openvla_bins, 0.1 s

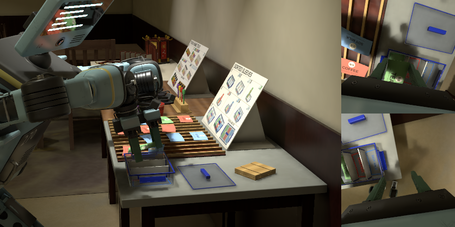R -98 115 1536, 20 94 26, 21 22 -95, 68. L -46 95 1794, 20 95 25, 22 20 -95, 56. Base. Camera 625, 0 -97 -25

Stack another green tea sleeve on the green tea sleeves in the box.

128 128 128 128 128 128 158 128 134 130 128 128 128 126 128 128 128
